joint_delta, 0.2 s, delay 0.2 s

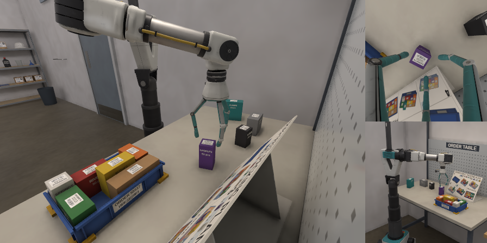R joints 83 79 -99 97 -94 74 -155, 439 -436 127, 0 0 -100, 99 -11 0, 87, tips 0 -61 199, 38 23 200, -38 22 200. Torso joints 491. Base. Camera 470 -982 432, -23 88 -41, 97 24 -4

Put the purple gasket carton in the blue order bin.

R471491490486492462499500t500500500i500500500m500501500 B500500500
